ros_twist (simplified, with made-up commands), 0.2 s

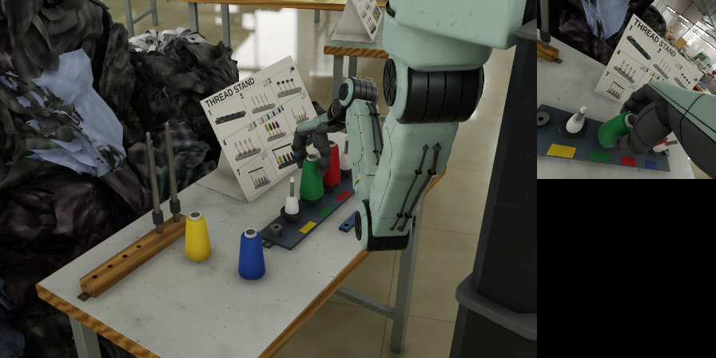R 566 -329 895, 1 1 -100, 99 -13 1, 44, tips 19 23 149, 31 85 150, 8 85 150, -13 52 67. Camera -336 761 1695, 60 -62 -51, -72 -69 -1

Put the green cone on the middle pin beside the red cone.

twist: {linear: {x: 0.000, y: -0.001, z: 0.046}, angular: {x: 0.00, y: 0.00, z: 0.00}}
gripper: {position: 0.051}
thumb: {thumb_x: 0.000, thumb_y: -0.024, thumb_z: 0.004}
index: {index_x: 0.001, index_y: 0.028, index_z: 0.001}
middle: {middle_x: 0.000, middle_y: 0.021, middle_z: 0.000}
ring: {ring_x: 0.000, ring_y: 0.000, ring_z: 0.005}
